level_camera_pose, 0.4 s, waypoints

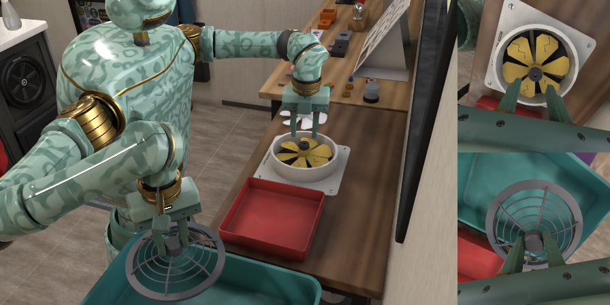R -137 562 512, 1 100 0, -93 0 -37, 31. L 152 605 910, -1 100 -1, 98 0 -21, 41. Base. Camera 714, -4 58 81, 100 7 0
R466640378501600500407500463031 L538651478499600499598500479041 B500500500

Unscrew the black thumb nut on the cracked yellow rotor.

R466640378501600500407500463000 L539661479500600499598500479041
